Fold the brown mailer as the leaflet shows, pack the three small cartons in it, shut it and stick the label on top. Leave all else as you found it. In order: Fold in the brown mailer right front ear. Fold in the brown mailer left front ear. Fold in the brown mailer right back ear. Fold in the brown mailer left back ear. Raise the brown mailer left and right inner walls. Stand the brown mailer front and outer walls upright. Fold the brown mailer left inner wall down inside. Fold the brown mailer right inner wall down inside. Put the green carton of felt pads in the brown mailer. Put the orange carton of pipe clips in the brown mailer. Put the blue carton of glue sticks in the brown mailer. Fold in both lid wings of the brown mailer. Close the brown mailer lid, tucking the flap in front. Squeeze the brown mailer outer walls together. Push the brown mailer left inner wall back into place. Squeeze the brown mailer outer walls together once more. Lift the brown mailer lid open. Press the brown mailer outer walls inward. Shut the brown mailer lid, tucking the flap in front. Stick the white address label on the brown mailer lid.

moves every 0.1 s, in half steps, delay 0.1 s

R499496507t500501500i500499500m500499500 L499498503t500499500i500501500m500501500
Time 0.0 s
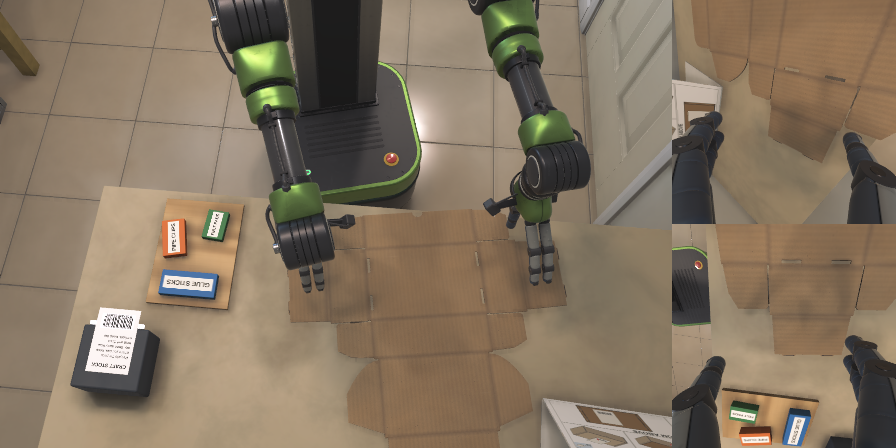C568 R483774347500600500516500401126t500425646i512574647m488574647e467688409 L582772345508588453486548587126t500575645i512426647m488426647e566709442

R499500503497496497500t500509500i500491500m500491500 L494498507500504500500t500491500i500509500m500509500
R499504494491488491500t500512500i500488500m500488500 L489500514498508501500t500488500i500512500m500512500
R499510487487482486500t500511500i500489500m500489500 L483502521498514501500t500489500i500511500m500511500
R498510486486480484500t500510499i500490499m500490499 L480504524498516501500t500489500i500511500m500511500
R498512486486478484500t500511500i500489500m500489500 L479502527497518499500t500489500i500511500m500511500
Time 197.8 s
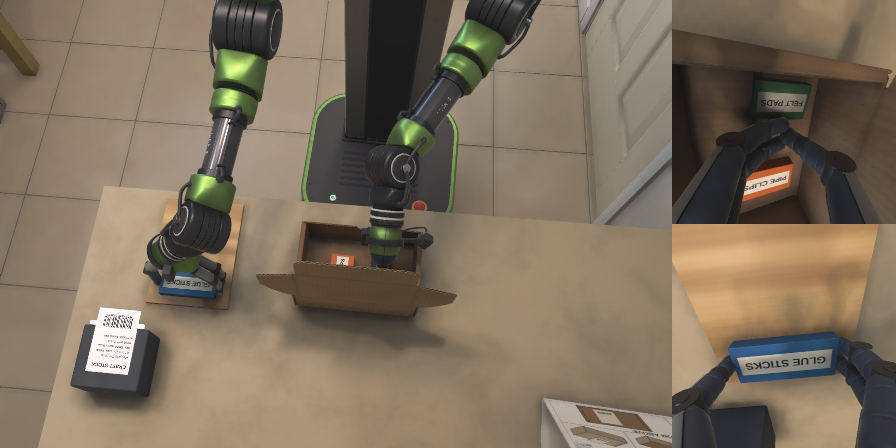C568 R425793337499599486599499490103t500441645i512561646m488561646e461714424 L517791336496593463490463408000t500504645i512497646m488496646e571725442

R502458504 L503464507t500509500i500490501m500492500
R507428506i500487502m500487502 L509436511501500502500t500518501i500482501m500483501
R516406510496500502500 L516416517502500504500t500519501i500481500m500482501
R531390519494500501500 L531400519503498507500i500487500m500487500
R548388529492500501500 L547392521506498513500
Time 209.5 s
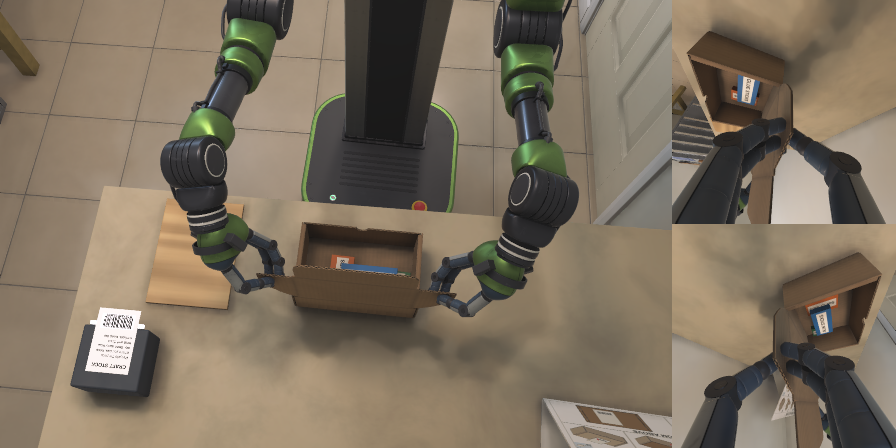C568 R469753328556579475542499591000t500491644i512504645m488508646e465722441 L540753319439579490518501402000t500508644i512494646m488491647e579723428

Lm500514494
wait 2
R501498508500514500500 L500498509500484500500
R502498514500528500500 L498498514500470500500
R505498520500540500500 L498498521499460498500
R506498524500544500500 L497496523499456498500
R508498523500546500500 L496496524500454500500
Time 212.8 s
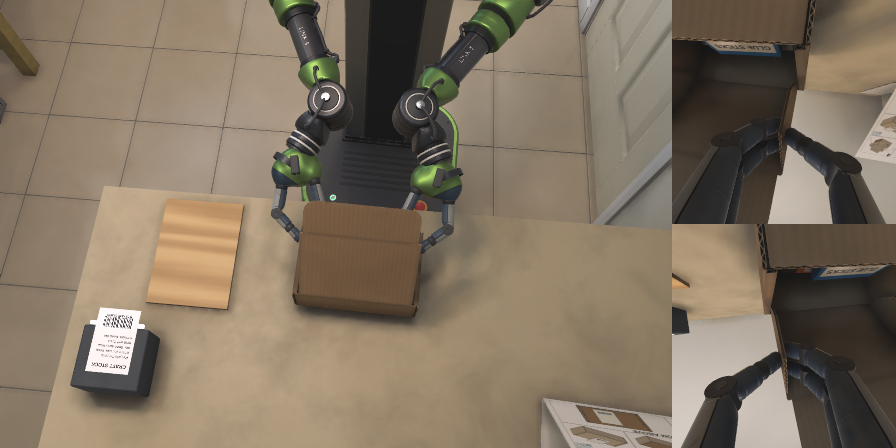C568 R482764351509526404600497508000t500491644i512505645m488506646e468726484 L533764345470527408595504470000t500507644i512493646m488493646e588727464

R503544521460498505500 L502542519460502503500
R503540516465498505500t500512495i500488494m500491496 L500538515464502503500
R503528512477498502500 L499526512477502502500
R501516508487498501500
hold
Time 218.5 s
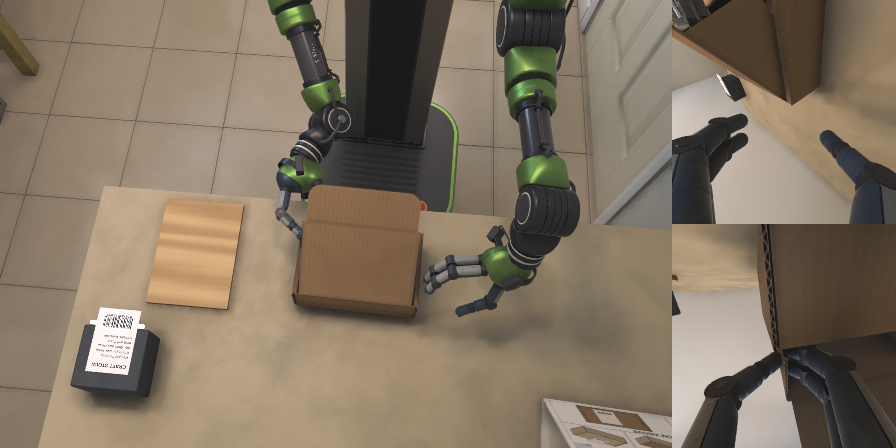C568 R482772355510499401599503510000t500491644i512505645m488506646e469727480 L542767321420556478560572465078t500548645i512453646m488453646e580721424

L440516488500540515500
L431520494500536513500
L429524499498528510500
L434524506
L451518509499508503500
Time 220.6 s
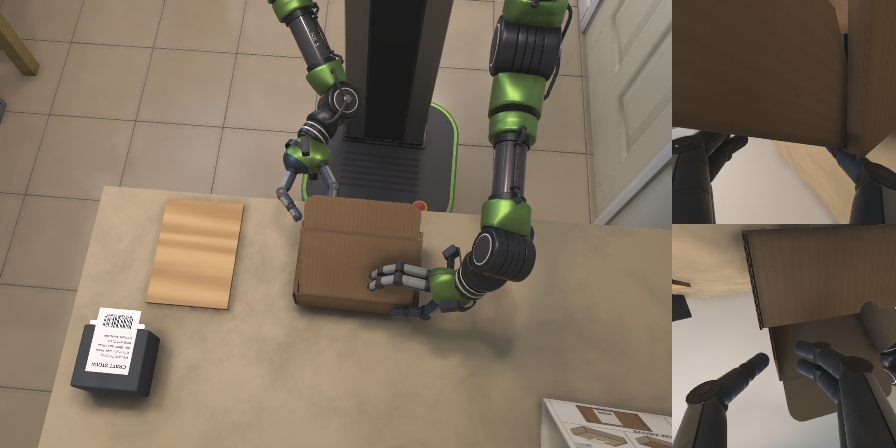C568 R485770365506501400600495506030t500474645i512521646m488521646e464725487 L519772324412547503543583465079t500549645i512453646m488453646e574716413

R521476532502520481500t500501500m500501500
R526470534504522476500m500501500
R530462537510526469500
R532456536514524463500
R535454533517522459500
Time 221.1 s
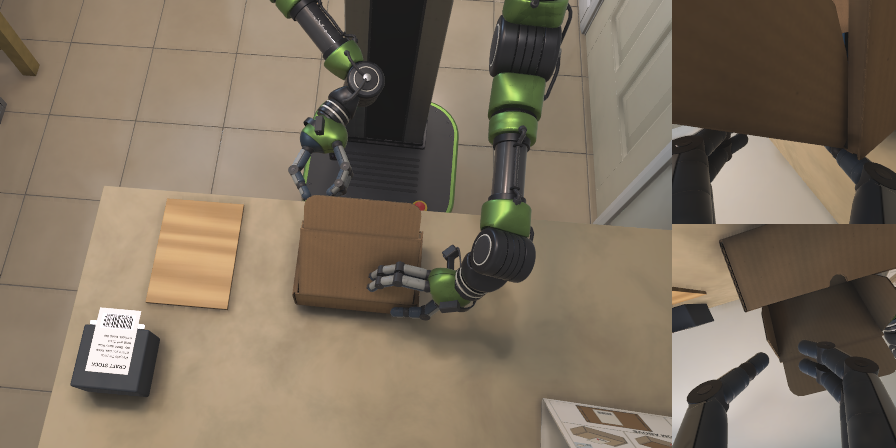C568 R490765372491504400597480491031t500475646i512524646m488523647e459725486 L519773323412547503543583465079t500549645i512453646m488453646e574716412

R535454524519516459500
R536454517518510457500
R536454508517504455500
R536456501514500454500
R529462496510498460500
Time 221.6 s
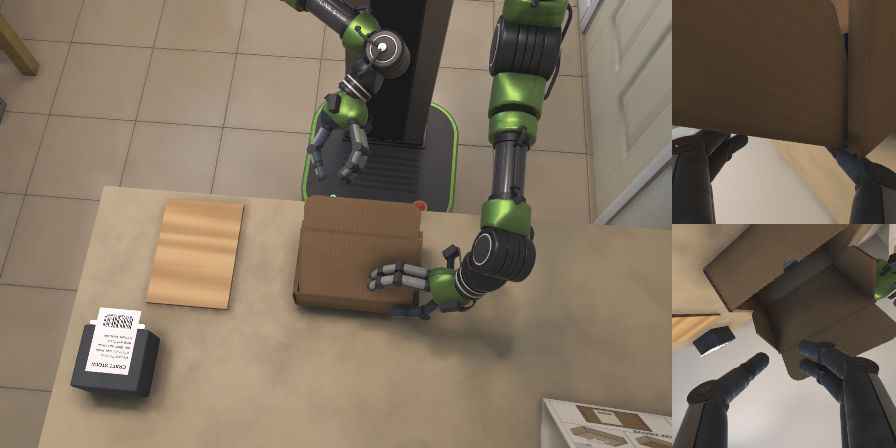C568 R497756377484520403585454476032t500475646i512524646m488524647e458725485 L519773324412547503543583465079t500549645i512453646m488453646e574716412

R524468494507496468500
R521474493505496473500
R520476491504496474500
R526470484506502469500
R531464477509506463500
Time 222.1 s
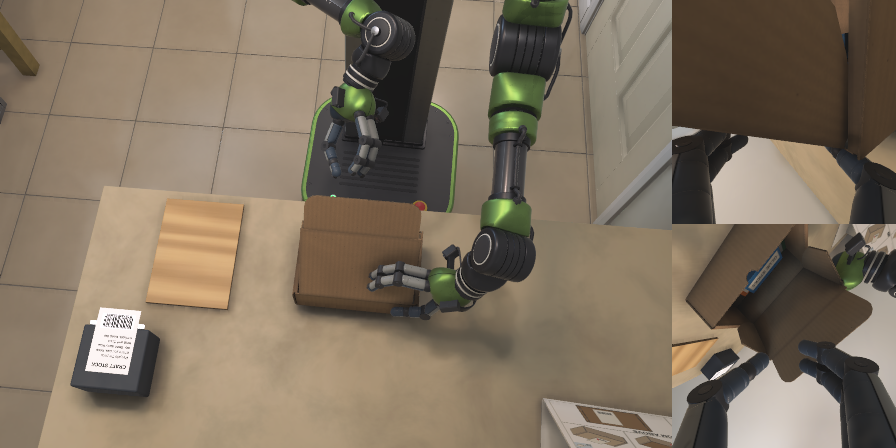C568 R502750375492529405572436474032t500475646i512524646m488524647e459725485 L519772324412547503543583465079t500549645i512453646m488453646e574716412

R538458472515510460500
R539458469517512459500
R540456467517512459500
R540456467516512458500
R540456467516514458500 L499498503
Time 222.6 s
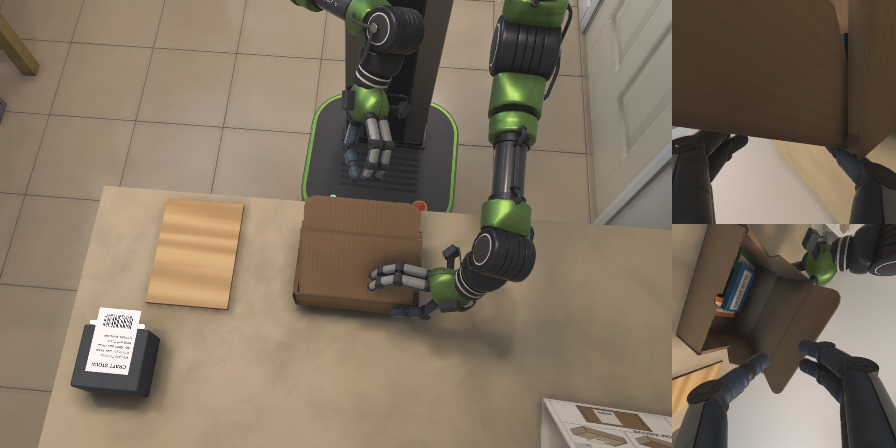C568 R510742369495540408550422463032t500475646i512524646m488524647e467727478 L519773324412547503543583465079t500549645i512453646m488453646e574716412

R540456467516514458500
R540456467515514460500
R539456465515512460500
R540458467515512460500
R534460469516512462500
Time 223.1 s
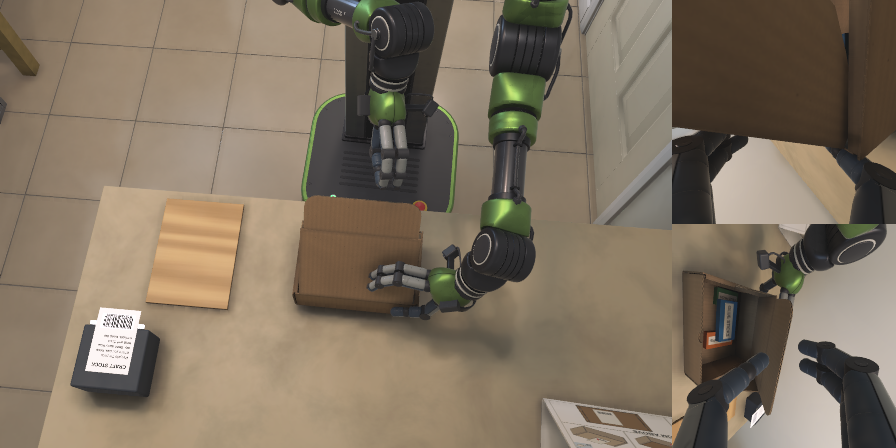C568 R518733362500550414521416451032t500475646i512524646m488524647e477727465 L519773324412547503543583465079t500549645i512453646m488453646e574716412

R524472480512508473500
hold
hold
hold
hold
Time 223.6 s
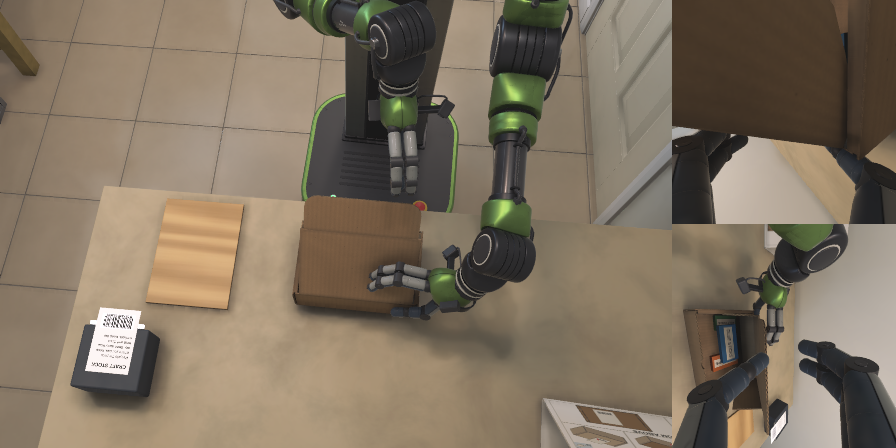C568 R523729358505556417503417444032t500475646i512524646m488524647e481726457 L519773324412547503543583465079t500549645i512453646m488453646e574716413

hold
R499522498496500500500
R499544494491500500500
R498556490491500500500
R498552486493500499500
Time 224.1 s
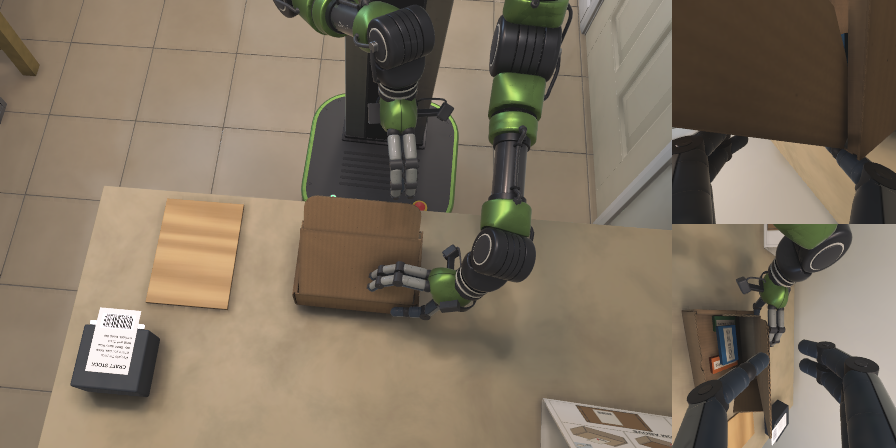C568 R523732357505555416503416445032t500475646i512524646m488524647e480726459 L519773324412547503543583465079t500549645i512453647m488453646e574716413

R497542484
R497534484
R497520488
hold
R500502500
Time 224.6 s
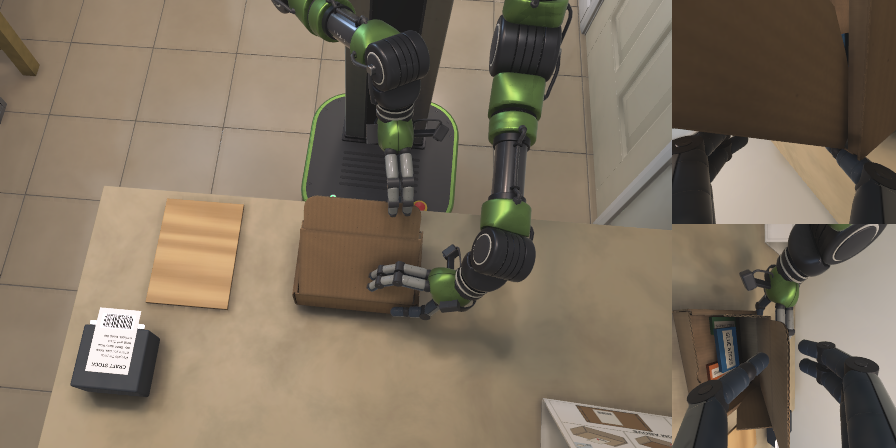C568 R523741353505552415503415448032t500475646i512524646m488524647e479726461 L519773324412547503543583465079t500549645i512453646m488453646e574716413

hold
hold
hold
Rt500505500i500496500m500495500
hold
Rt500505500i500496500m500495500
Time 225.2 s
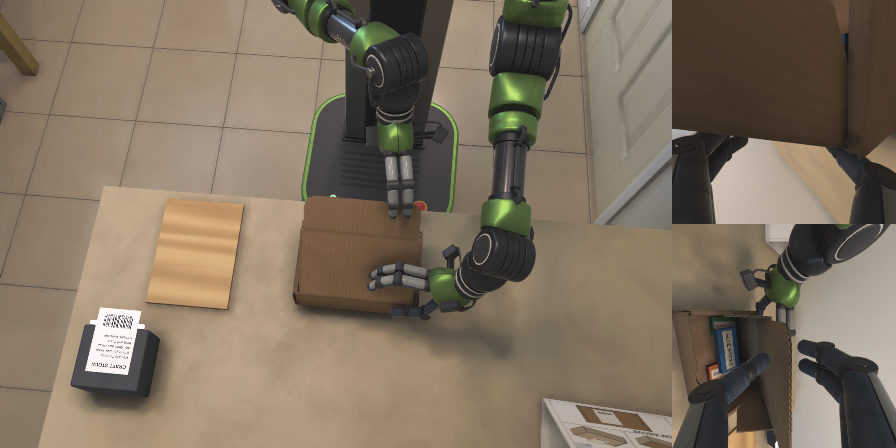C568 R523741353505552415503415448028t500477646i512522646m488522647e479726461 L519773324412547503543583465079t500549645i512453646m488453646e574716413

Rt500505500i500496500m500495500
Rt500505500i500496500m500495500
Rt500505500i500496500m500495500
Rt500505500i500496500m500495500
Rt500505500i500496500m500495500
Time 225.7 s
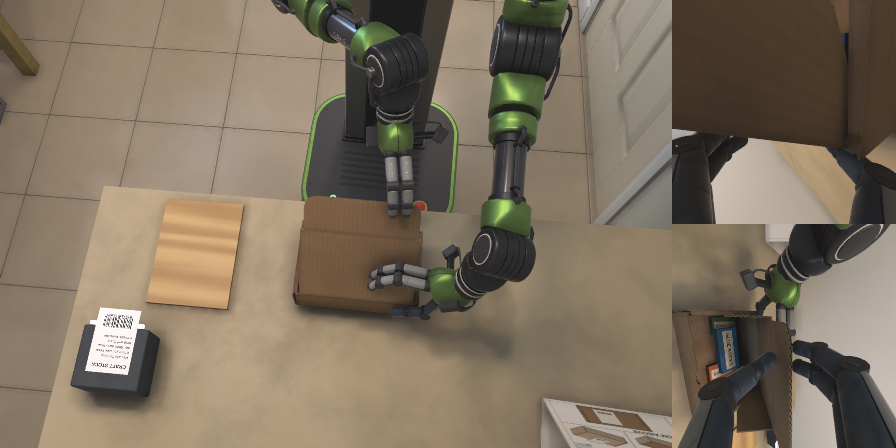C568 R523741353505552415503415448012t500485646i512516646m488514647e479726461 L519773324412547503543583465079t500549645i512453646m488453646e574716413

Rt500505500i500496500m500495500
Rt500505500i500496500m500495500
Rt500505500i500496500m500495500
Rt500505500i500495500m500495500
Rt500504498i500497499m500497498
Rt500512493i500491496m500490495
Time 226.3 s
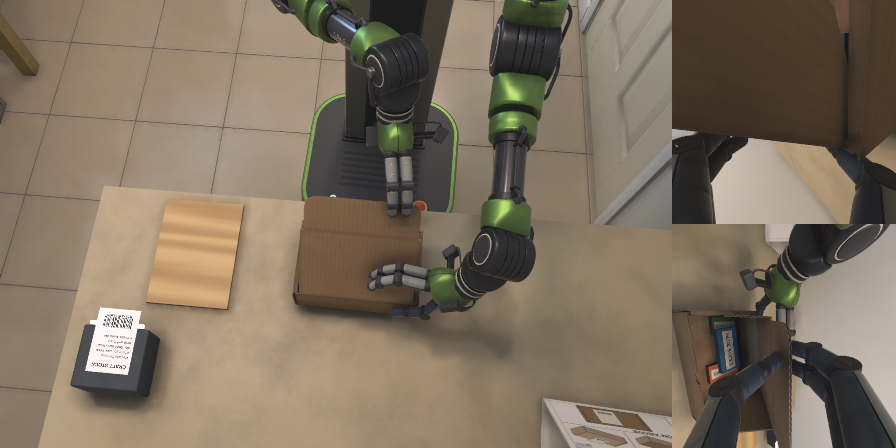C568 R523741353505552415503415448001t500492646i512512647m488508647e479726461 L519772324412547503543583465079t500549645i512453647m488453646e574716413

Rt500520488i500484492m500484491
Rt500522487i500483491m500482491
Ri500483492m500482491
hold
R499498503498500501500i500483492
R499504507491500500500t500520489
R500510513485500500500
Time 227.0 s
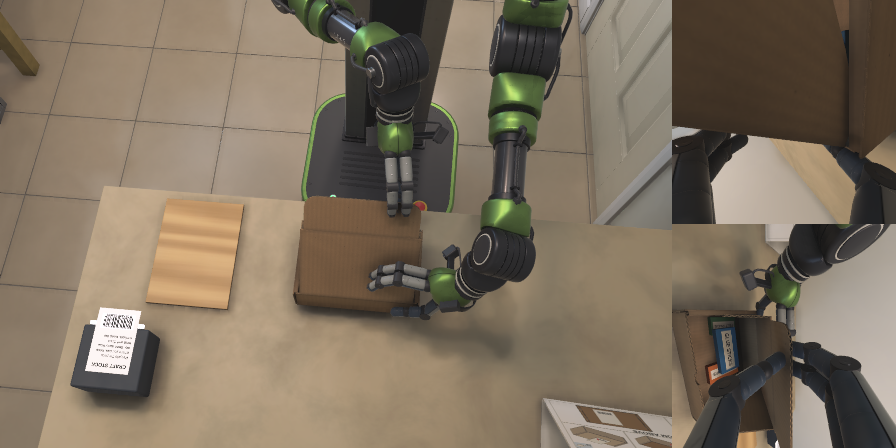C568 R523741353505552415503415448000t500494644i512510646m488507646e479726461 L519772324412547503543583465079t500549645i512453646m488453646e574716413

R500518520478500499500
R501524522471500498500
R502532523463500497500
R501538522459500497500
R499542518457500498500
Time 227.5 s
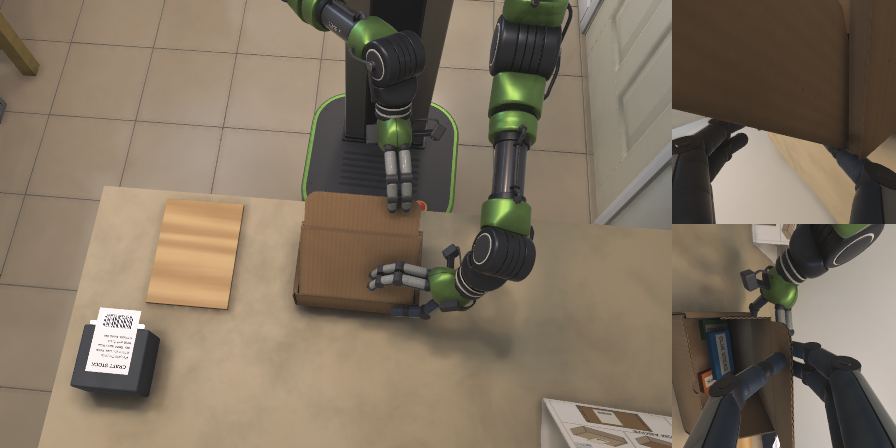C568 R523745356505535406502406465000t500494644i512510646m488507646e473727470 L519772324412547503543583465079t500549645i512453646m488453646e574716413

R500546513457498498500
R499550507455498498500
R501554502455498498500t500517491i500481491m500479490
R499558494457500498500t500514492i500479490m500477488
R500558487459498497500t500511494i500477489m500475487 Lt500497500
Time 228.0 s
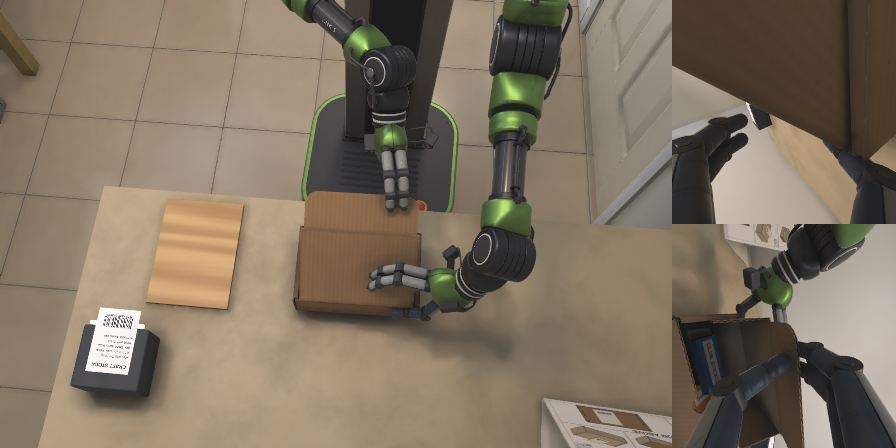C568 R523752359505504400500400496000t500500641i512513647m488511648e466727480 L519772323412547503543583464081t500551645i512453646m488453646e574715412

R500556480466498498500t500513493i500479491m500478489 Lt500496501
R501552478473498499500 Lt500494501
R502538479484498499500 Lt500493501
Lt500492501
Lt500493500
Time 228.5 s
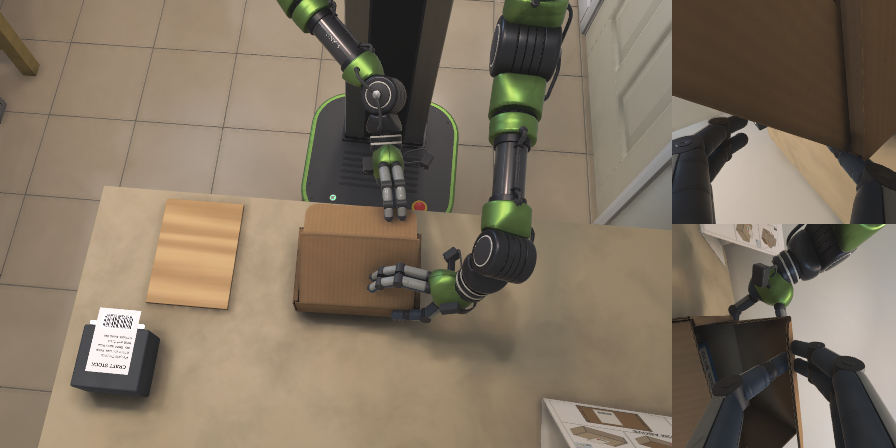C568 R523761356506481402499402519000t500500641i512515647m488515648e467727478 L519772323412547503543582463081t500551645i512453646m488453646e574715411

R501504497500500500500t500515491i500480492 Lt500493500
R501504497
hold
hold
hold
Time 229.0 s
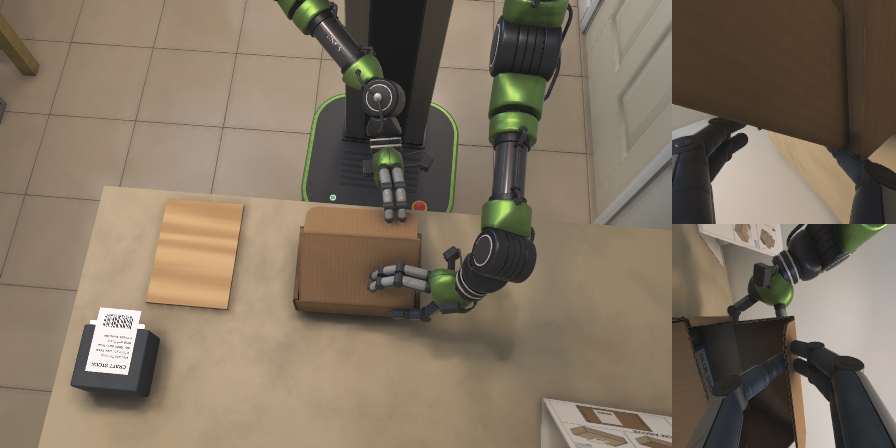C568 R523761356506480402499402520000t500499642i512514647m488515648e468727477 L519772323412547503543583464079t500549645i512453646m488453646e574715412

R498504496516498501500t500508495i500490496m500486495 L499500507503496501500
R497504497528496503500t500501500i500499500m500499500 L501500506503494501500t500494501
R496504500537496503500t500499500i500501500m500501500 L503500507503492501500
R497506499540494501500t500498500i500502500m500502500 L505500506502492499500
R498510501543496502500t500497499i500502499m500502499 Lt500496500
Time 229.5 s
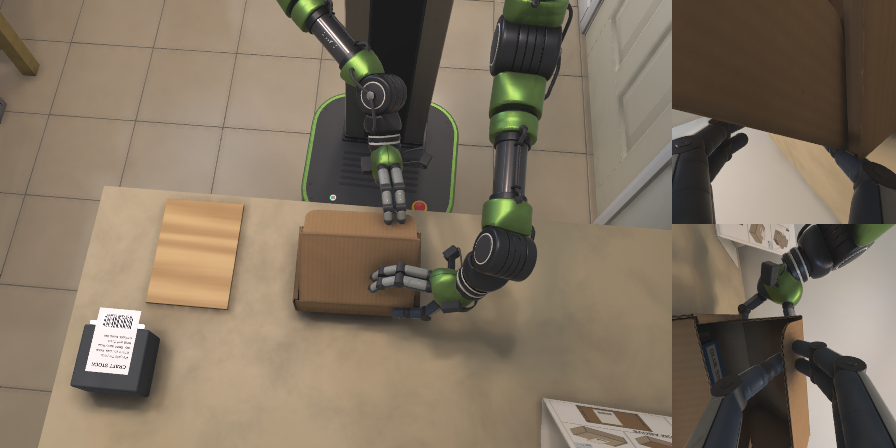C568 R522762356508494401500400506004t500497643i512517648m488519649e467727479 L520772323412547501544583465077t500547646i512453646m488453646e575716413

R498514501547496503500t500489501i500506499m500504499 Lt500497500
R501516502550498504500t500479502i500511499m500507498 L501500506500498500500t500498500
R501518502551498505500t500477502i500510498m500505497
R503518501551498505500t500487502 L501502508497500499500t500499499
R502518499550498504500t500497501i500501500m500496498 L501502508496502500500t500500499
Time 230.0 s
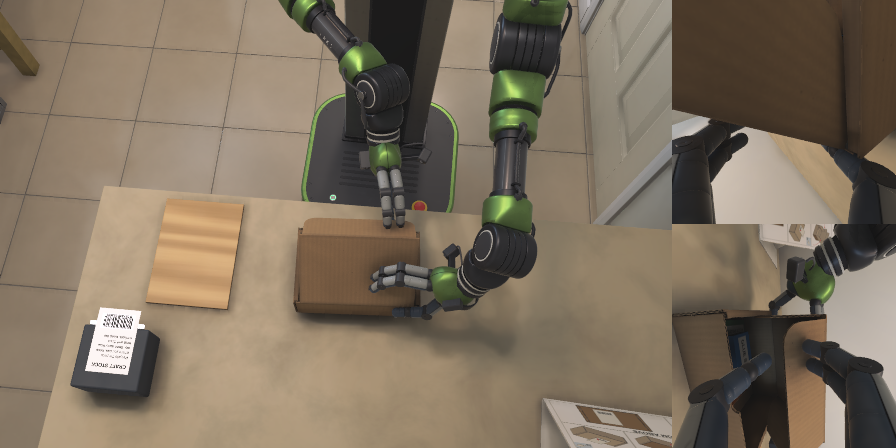C568 R522766356509529405503404471041t500473645i512530646m488534646e469727476 L520772323412547499544582465076t500546646i512453646m488453646e575717414

R502518499550500504500i500496501m500492499 L500502511493504499500
R500518500550500504500i500494500m500490499 L502502510491504500500t500501500
R501518502546500503500i500495500m500490500 L502502510489506500500
R499516503539500504500m500492500 L503504512487508500500t500501500
R500514504532500503500m500495501 L501504513485508500500
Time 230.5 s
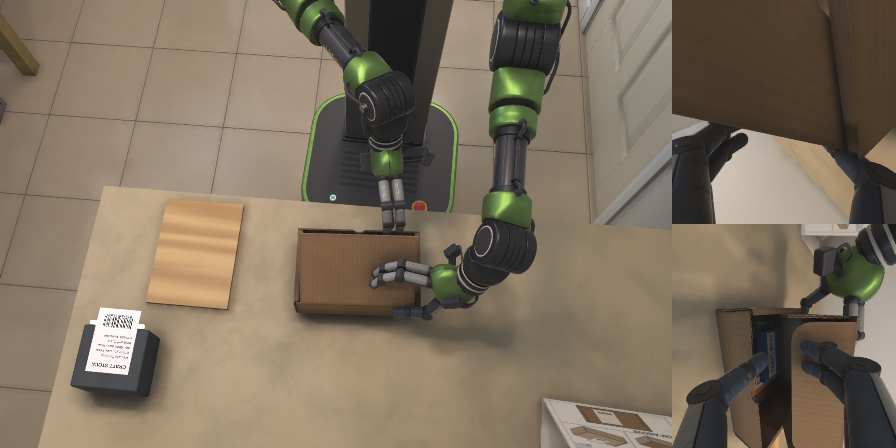C568 R522770357508556417505417445033t500475645i512525646m488525645e474727469 L520773324412547499543580458077t500547645i512453646m488453646e575718416

R500514504529500502500m500498501 L501504513482508499500t500501500
R500518511525500502500m500501502 L502504514480510500500t500502500
R501522513519500502500m500503502 L502506514478512499500
R501528517514500502500m500504502 L505508515475514498500
R501530517m500505501 L505508515471516500500
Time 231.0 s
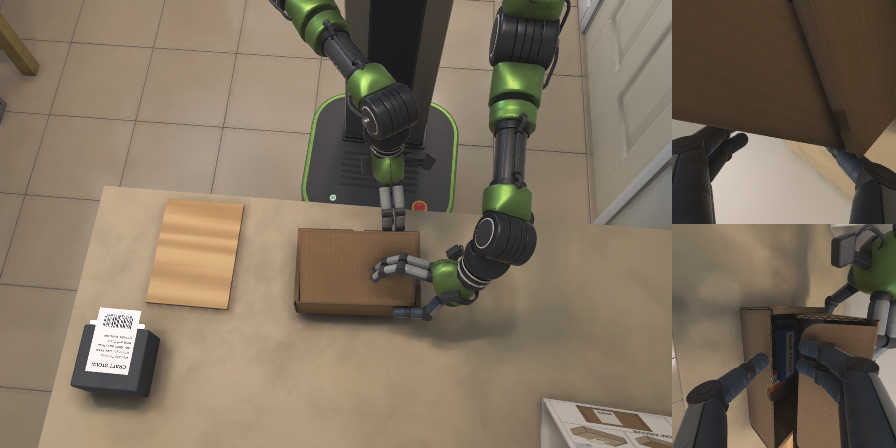C568 R522774359507569428507428431030t500475645i512524646m488521646e477727463 L520773326412547499539573444079t500549645i512452647m488453646e576720420

R502530519507498501500m500505501 L506510517469516499500
R501528517506498499500m500506501 L506510517469516499500
R501520513m500507502 L506510513478512499500
Rm500508502 L504508509487508500500
L503506507
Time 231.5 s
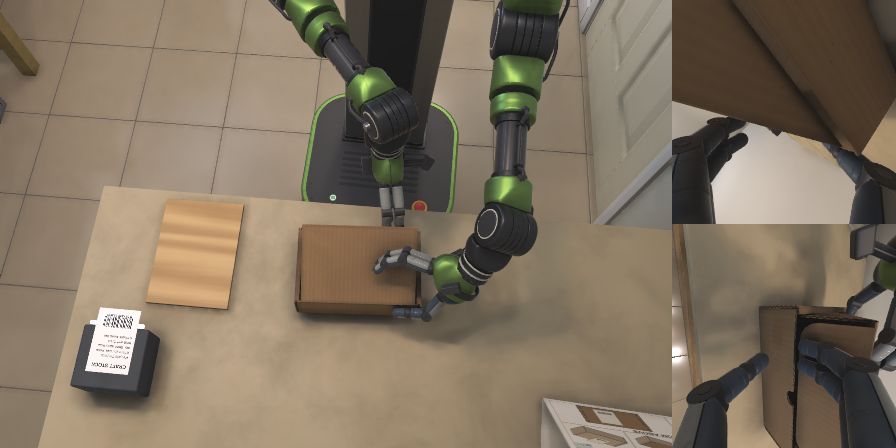C568 R522780362507573432507431428031t500475645i512524646m488522646e477727463 L521775327412547499533561428080t500549645i512451646m488453646e577721425

Rm500508501 Li500502500
Rm500508501 Li500503500
R500498500m500509501
L504506509493502499500
Rm500509501 L506508513484504499500i500504500
